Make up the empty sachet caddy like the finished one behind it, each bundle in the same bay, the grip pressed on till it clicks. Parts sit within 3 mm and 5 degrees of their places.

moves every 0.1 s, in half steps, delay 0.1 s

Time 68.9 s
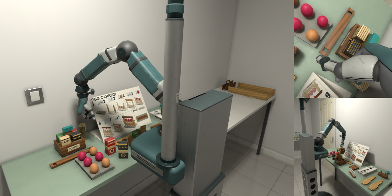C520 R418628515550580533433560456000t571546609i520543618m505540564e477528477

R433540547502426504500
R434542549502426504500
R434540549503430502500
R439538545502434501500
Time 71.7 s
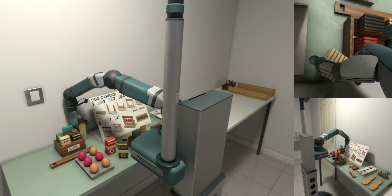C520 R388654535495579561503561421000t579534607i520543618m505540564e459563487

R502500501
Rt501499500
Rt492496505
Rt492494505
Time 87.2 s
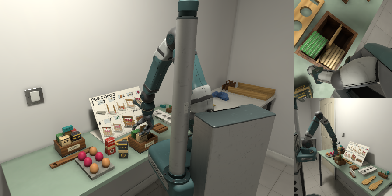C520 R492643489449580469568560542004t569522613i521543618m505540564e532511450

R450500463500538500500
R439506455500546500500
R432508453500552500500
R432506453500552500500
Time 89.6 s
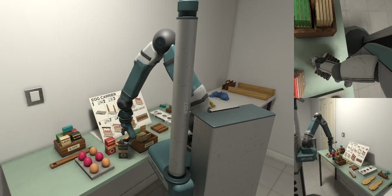C520 R466645474441580508579560489000t577536608i521543618m506540603e518514443

Rt501497500m500500502
R502508501m500501502
R501518503m500501502
R501532503m500501502
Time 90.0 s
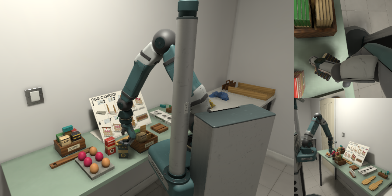C520 R467646474441580508579560489000t578534608i521543618m505541608e518514443

R502540501t500503499m500501502
R502534501m500501502
R501524503
R501512503m500501502
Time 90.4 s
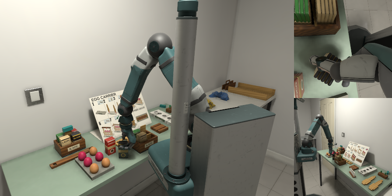C520 R467654474441580508579560489000t578536607i521543618m505542611e513518446

Ri500500499
R500500500m500501502
hold
Rt490506505m500501502
Rt490507504i500500501
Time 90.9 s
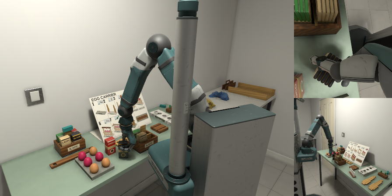C520 R467655474441580508579560489000t578536607i521543617m505543613e512519447

Rt490507504m500501502
Rt489509503
hold
Rt488509503i499499499
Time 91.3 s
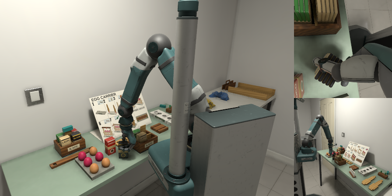C520 R467654474441580508579560489000t572539610i521544619m505545616e512518447

Rt491507502
R500502500500500500500t492506502i500498499
hold
hold
R500482500
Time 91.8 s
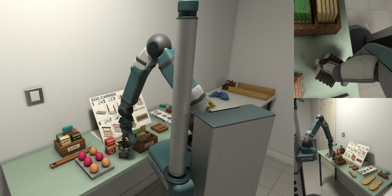C520 R467654474440580508579560489000t571540611i520544619m505545616e512518447

R502458501
R507436504500496500500
R518424508500490500500
R536410521500478500500
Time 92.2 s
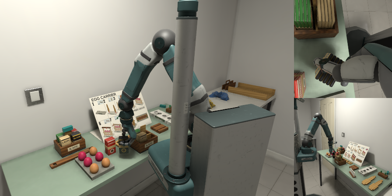C520 R468644475440580507579560491000t571540611i521545619m505545616e518514444

R557404533500466500500
R573416541500458500500
R586440548500456500500
R594468557500456500500
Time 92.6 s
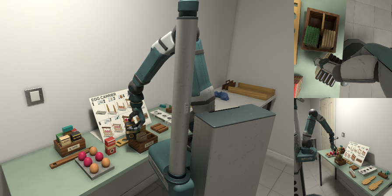C520 R479627481440580494579560508000t571540611i521545619m505545616e536506437

R603490565500458500500
R603504570500460500500
R593508571500462500500
R564508565500468500500
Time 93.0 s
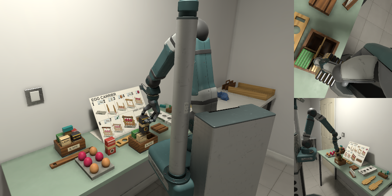C520 R502624495446580474572560535000t571540611i521545619m505545616e544505438

R537506556500478500500
R516506532500488500500
R505502512
hold
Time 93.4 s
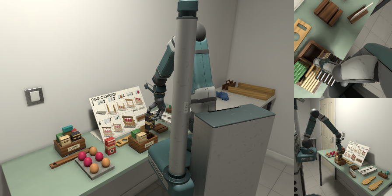C520 R509625504450580466566560544000t571540611i521545619m505545616e544507445

hold
R500528500
R500558500
R500574500
